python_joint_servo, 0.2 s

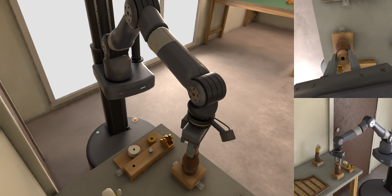R joints -3 58 45 0 77 154, 673 32 149, 0 0 -100, 48 -88 0, 29. Torso joints 503. Base. Camera 951 -252 644, -71 33 -62, 43 90 -1
arm.servo_j([-0.051, 1.010, 0.784, -0.001, 1.348, 2.692])
arm.gripper.move(0.029)
torso.move(0.503)
base.move(0.000, 0.000, 0.000)

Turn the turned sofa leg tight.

arm.servo_j([-0.051, 1.012, 0.783, -0.001, 1.349, 2.770])
arm.gripper.move(0.000)
